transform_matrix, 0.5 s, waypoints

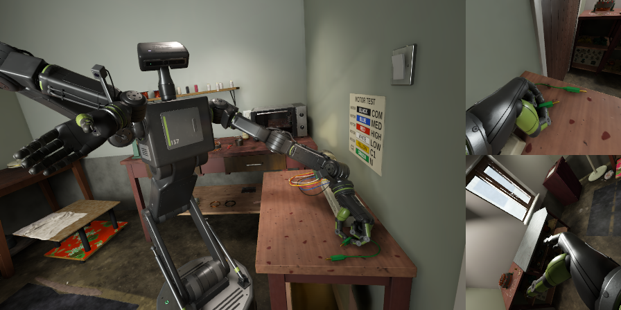R 409 -402 402, 89 -44 -13, -46 -84 -28, 96, tips 15 -12 123, 21 106 124, 4 106 125, -13 107 122, -28 104 102. L 673 146 -3, -4 -50 -86, -100 9 -1, 2, tips 18 -34 106, 18 -57 108, 7 -44 68, -10 -41 60, -21 -40 55. Base. Camera 908 -408 449, -76 59 -27, 64 76 -13
right matrix: -0.008 -0.458 0.889 0.409 -0.309 -0.844 -0.438 -0.402 0.951 -0.278 -0.135 0.402; gripper: 0.096; thumb: 0.015 -0.012 0.123; index: 0.021 0.106 0.124; middle: 0.004 0.106 0.125; ring: -0.013 0.107 0.122; little: -0.028 0.104 0.102
left matrix: -0.083 -0.996 -0.036 0.673 -0.861 0.090 -0.501 0.146 0.502 -0.011 -0.865 -0.003; gripper: 0.002; thumb: 0.018 -0.034 0.106; index: 0.018 -0.057 0.108; middle: 0.007 -0.044 0.068; ring: -0.010 -0.041 0.060; little: -0.021 -0.040 0.055
base: 0.000 0.000 0.000

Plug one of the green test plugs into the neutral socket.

right matrix: -0.008 -0.458 0.889 0.409 -0.309 -0.844 -0.438 -0.401 0.951 -0.278 -0.135 0.402
left matrix: -0.083 -0.996 -0.037 0.673 -0.861 0.090 -0.501 0.147 0.502 -0.010 -0.865 0.006; gripper: 0.000; thumb: 0.018 -0.037 0.105; index: 0.019 -0.053 0.106; middle: 0.007 -0.045 0.066; ring: -0.010 -0.042 0.060; little: -0.021 -0.041 0.053
